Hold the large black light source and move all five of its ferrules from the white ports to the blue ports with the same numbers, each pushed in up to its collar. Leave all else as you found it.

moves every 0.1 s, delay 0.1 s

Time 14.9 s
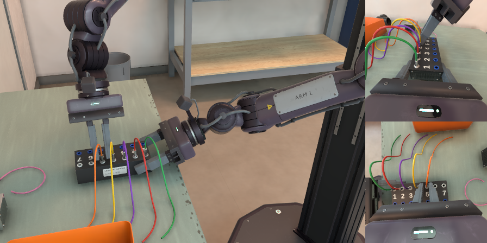C532 R459625409513588454404500473013e491532496 L474633420410535475473500596070e593570405

hold
R501499500500500500487
hold
hold
hold
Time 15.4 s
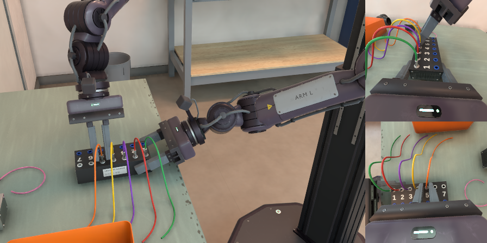C532 R459625409513588454404500473013e491532496 L474633420410535475473500596070e592570405

hold
hold
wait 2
R502494500
R502489500
R502484500
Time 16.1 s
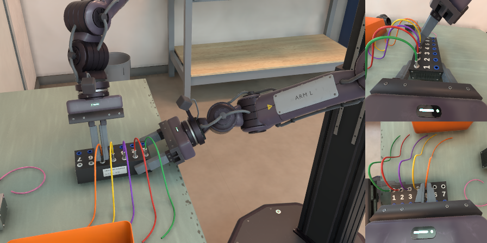C532 R459625409512588454404500473004e491532496 L474633420410535475474500596070e593570405

R502483500
R502491500
hold
hold
R501499500
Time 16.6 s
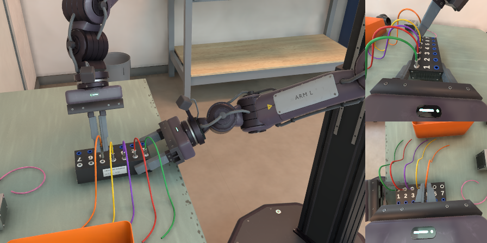C532 R459620409513588454404500473004e490530498 L474633420410535475473500596070e592570405

R501499501
R499498508
R496498516
R495499521
R496501521
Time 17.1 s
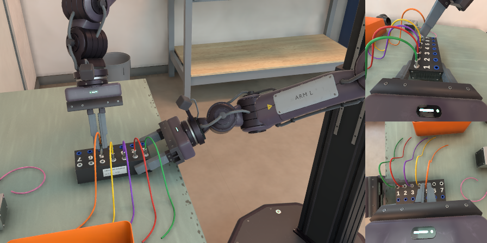C532 R458619413512588454404500473004e490529501 L474633420410535475474500596070e592570405

R497502515
R499503507
hold
R501500500
hold
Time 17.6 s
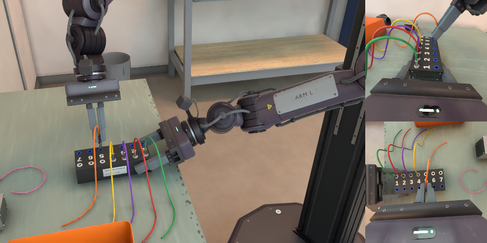C532 R456621419513588454404500473004e490529506 L474633420410535475474500596070e593570405

hold
R501501500
R501503500
R501504500
R501505500
R501505500
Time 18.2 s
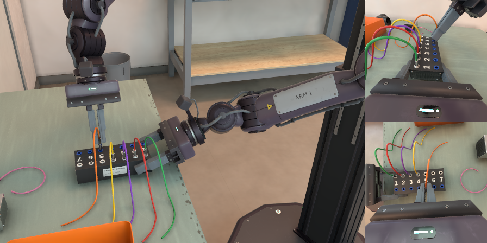C532 R456622419513588454404500473004e490530505 L474633420410535475473500596070e593570405

R501505500
R501506500
R501507500
R501507500
R501509500
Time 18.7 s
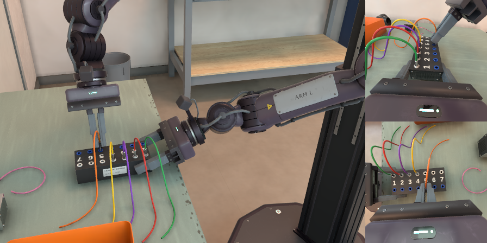C532 R456624419513588454404500473004e490531504 L474633420410535475473500596070e592570405

R501509500
hold
hold
R501502500 L502503500
R501500500501501500510 L502502500
R501500500500501500509
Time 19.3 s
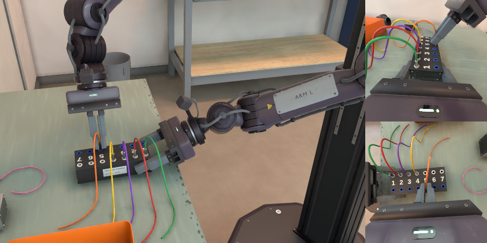C532 R456625419513588454404500473004e491531503 L474633420410535475473500596070e592570405

R501499500500500501500 L502502500500500500500
hold
R501498501
R499496508
R498494514
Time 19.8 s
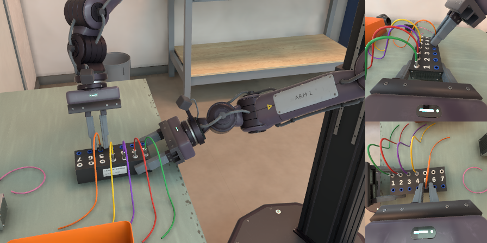C532 R456625419512588454404500474013e490531504 L474633420410535475473500596070e593570405

R501494516
R505495514
R511497510501500500500
R515499503502500500500
R514501492
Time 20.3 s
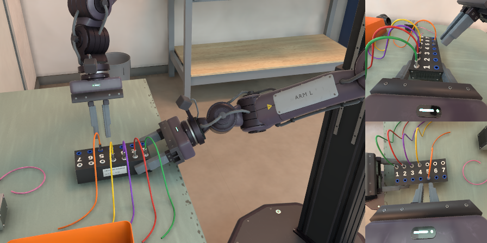C532 R458623427512588455403500474013e490530513 L474633420410535475473500596070e593570405

R511502482
R510503472
R510503467
R508502472
R505502483
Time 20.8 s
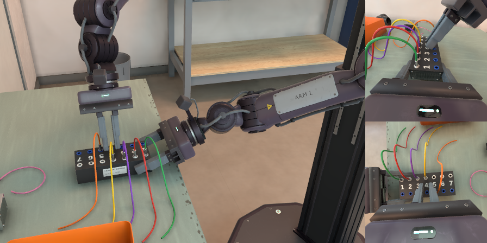C532 R463625416512589455404500474013e491532505 L474633420410535475473500596070e593570405

R503501493
hold
hold
R501499500500500500487
hold
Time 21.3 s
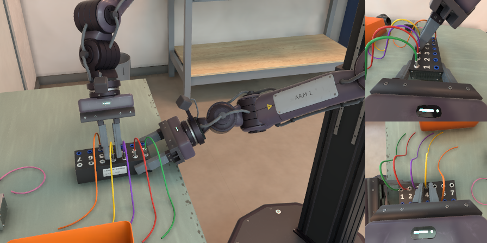C532 R465625411512589455403500474013e491532501 L474633420410535475473500596070e593570405

hold
hold
hold
hold
R501494500
R501489500
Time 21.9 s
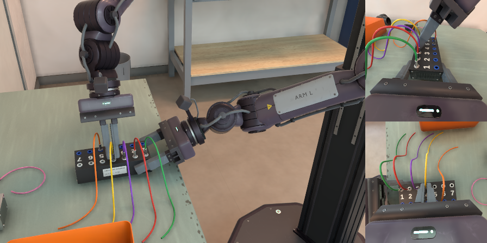C532 R465625411512589456404500474004e491532501 L473633420410535475473500596070e593570405

R502485499
R502484499
R502491500
hold
R501499500
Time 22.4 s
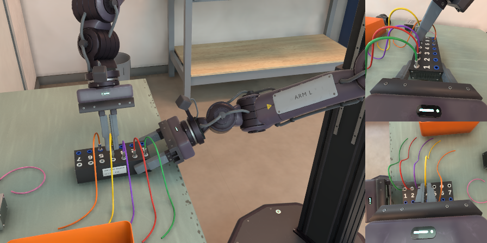C532 R465620411512589455404500474004e490530503 L473633420410535475473500596070e592570405

hold
hold
hold
R499499508
R497498517
R496499522
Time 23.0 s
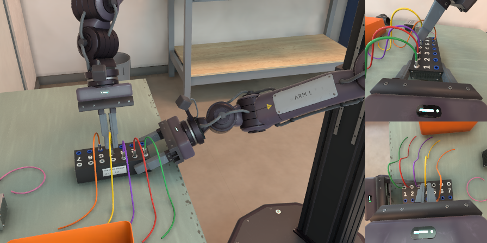C532 R464620413512589456403500474004e490530504 L473633420410535475473500596070e592570405

R495501522
R497502514
R499503506
R501502502
hold
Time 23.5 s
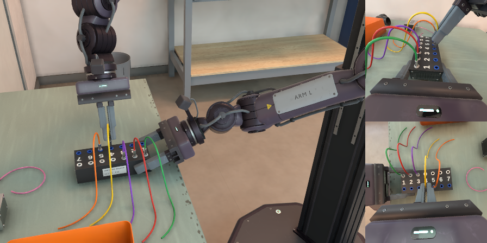C532 R462621421512589455404500474004e490529510 L473633420410535475473500596070e592570405

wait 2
R501500500
R501502500
R501504500
R502505500
R502505500
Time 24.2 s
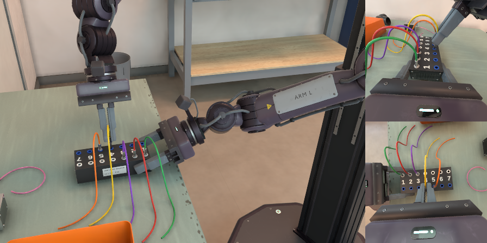C532 R461622421512589455404500474004e490530510 L473633420410535475474500596070e592570405

R501505500
R501507500
R501507500
R501507501
R501509501
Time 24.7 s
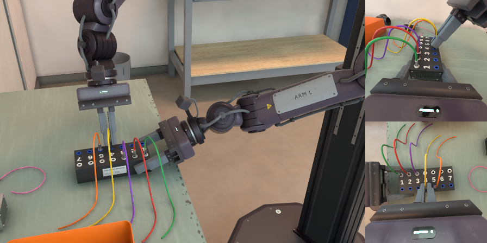C532 R462624421512588455404500474004e491531509 L473633420410535475473500596070e592570405

R501509501
hold
hold
R501503501 L503501499
R501500501501500500510 L503500499500500501500e498499496
R501500501501500500509 Le498498497
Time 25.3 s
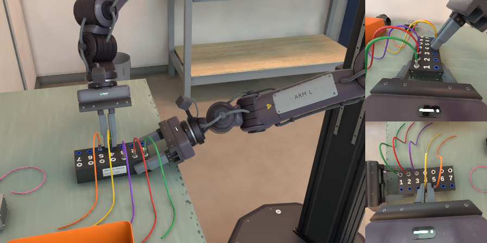C532 R462625421512588455404500474004e491531509 L473633420410535475473500596070e592570405

hold
hold
hold
R502499500500500501500
R502498500
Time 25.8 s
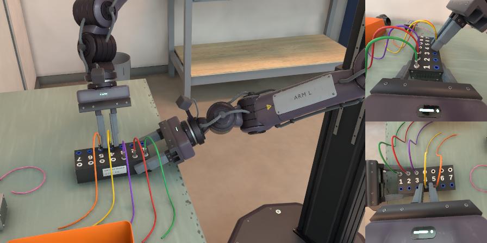C532 R461626421513589455404500474013e491531509 L473633420410535475474500596070e592569404

R500495507
R498493513
R500494516
R505496514501500500500
R511497510
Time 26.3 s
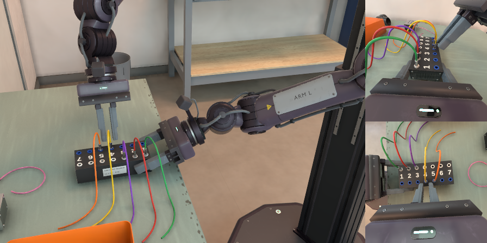C532 R461624426512589455404500474013e491530514 L473633420410535475474500596070e592569404

R516498503501499500500
R514500492
R510502482
R510503471
R511503466
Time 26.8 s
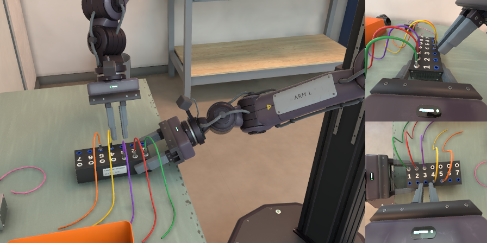C532 R467624423512589457404500473013e491531512 L473633420410535475473500596070e592569404

R510502472
R506501483
R503500493
hold
hold
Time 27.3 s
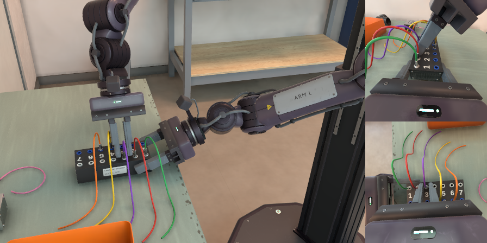C532 R470625413512589457404500473013e491533505 L473633420410535475474500596070e592569404

R501499500500500501487
hold
R502499500
hold
hold
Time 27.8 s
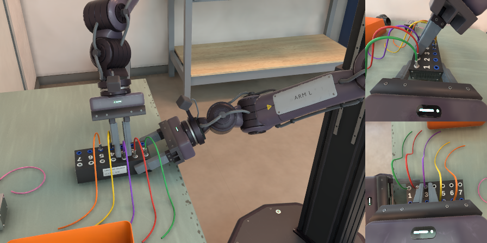C532 R470625413512589457404499473005e491533505 L473633420410535475474500596070e592569404

hold
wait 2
R501494500
R501490500
R501485500 L502500499500500500500
R501484500
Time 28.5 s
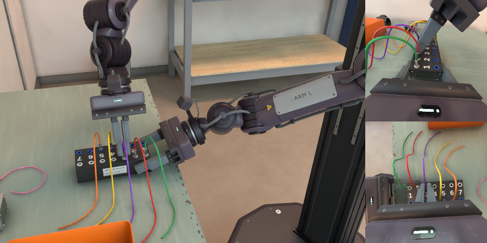C532 R470623413512589457404500473004e491531506 L473633420409535475474500596070e592569404

R502491500
R502497500
R501499500
hold
R501499501
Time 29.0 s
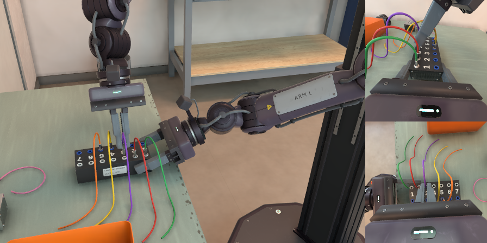C532 R470620413512589457404500473004e490530507 L474633420410535475474500596070e592569404

R500498508
R498498516
R496499521
R496501521
R498503514
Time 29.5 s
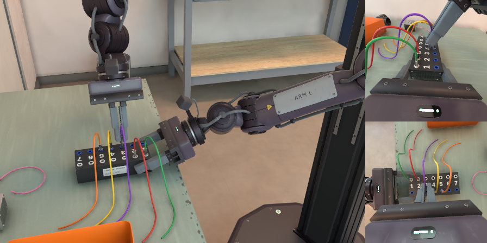C532 R468620421512589457404499473004e490529514 L474633420410535475474500596070e592569404

R500503506
R500502502
hold
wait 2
R502500499
R502502499
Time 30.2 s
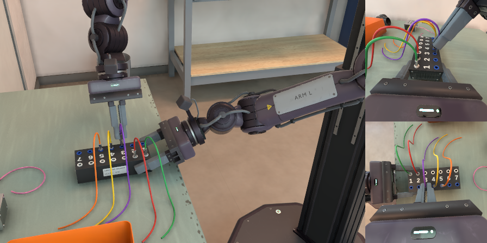C532 R467621423512589457404500473004e491529515 L474633420410535475474500596070e592569404

R502503500
R501504500
R501504500
R502505500
R502506500
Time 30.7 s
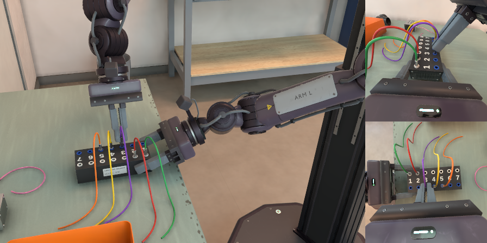C532 R467623423512589457404500473004e491530514 L474633420410535475474500596070e592569404

R502507500
R502507500
R502509500
R502509500
hold
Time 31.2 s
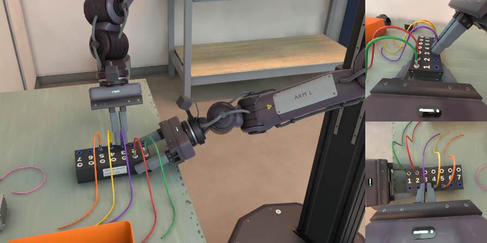C532 R467626423512589456404499473004e491531513 L474633420410535475474500596070e592569404

hold
R502502500
R502500500501500500510
R502499500501500500509
hold
hold
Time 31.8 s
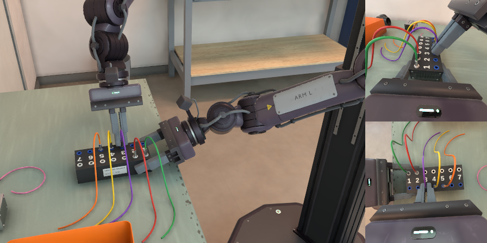C532 R467626423512589457404500473010e491531513 L474633420410535475474500596070e592569404

R501499501
R499496508
R498494514
R501494516
R505495514501501500500
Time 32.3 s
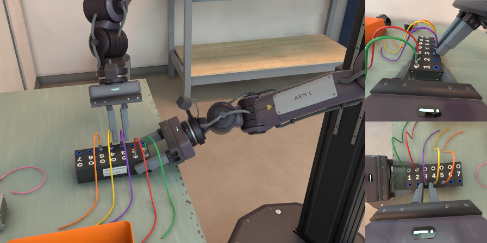C532 R467624426512590457404500473013e491530516 L474633420410535475474500596070e592569404

R511497509
R515499503501500500500
R513501493501500500500
R510501481
R510502470
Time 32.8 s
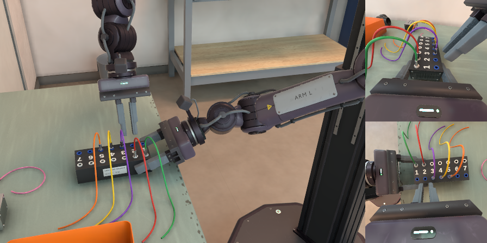C532 R472624429512590458404500474013e492530520 L474633420410535475474500596070e592569404

R511503465
R509502472
R506501483
R503500492
hold
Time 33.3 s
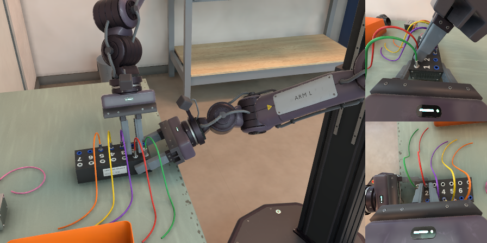C532 R476625414512590459404500474013e491533508 L474633420410535475474500596070e592569404

hold
R502499500500500500487
hold
hold
hold
hold
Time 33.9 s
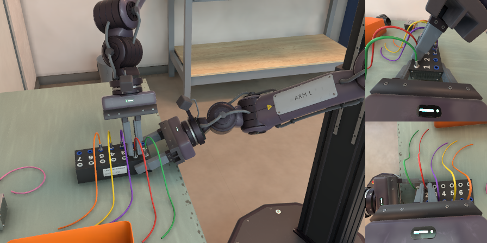C532 R476625414512590458404500474005e491533508 L474633420410535475474500596070e592569404

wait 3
R502495500
R502489500
R502484500
R501484500
R501491500
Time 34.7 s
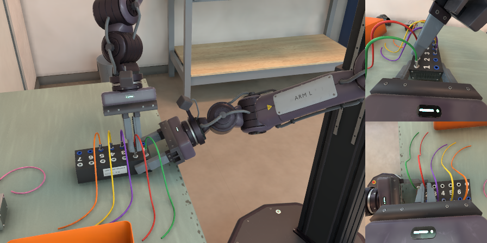C532 R476622414511590458403500474004e491532509 L474633420410535475474500596070e592569404

R501496499
hold
hold
R499498508
R497498516
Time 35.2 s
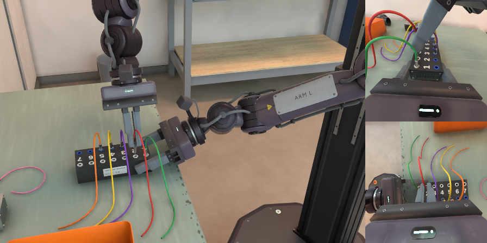C532 R476620414512590458404500474004e491531509 L474633420410535475474500596070e592569404

R495499521
R495501521
R497503514
R500503506
R501502502
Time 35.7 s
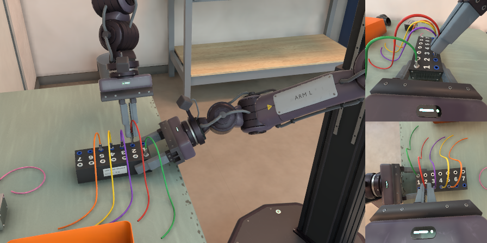C532 R473620423512590458404500474004e491529517 L474633420410535475474500596070e592569404

hold
hold
hold
R501500500
R501502500
R502504500
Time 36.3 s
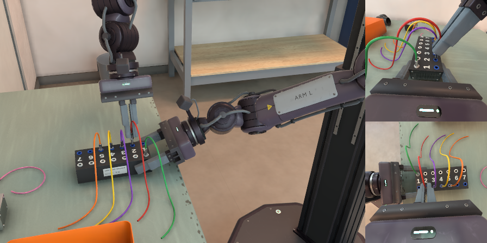C532 R473621424512590458404500474004e491530517 L474633420410535475474500596070e592569404

R502505500
R501505500
R501505500
R501506500
R501507500
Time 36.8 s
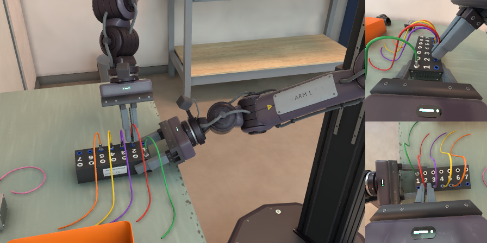C532 R473624424512590458404500474004e491531516 L474633420410535475474500596070e592569404

R501507500
R501508500
R501508500
hold
hold
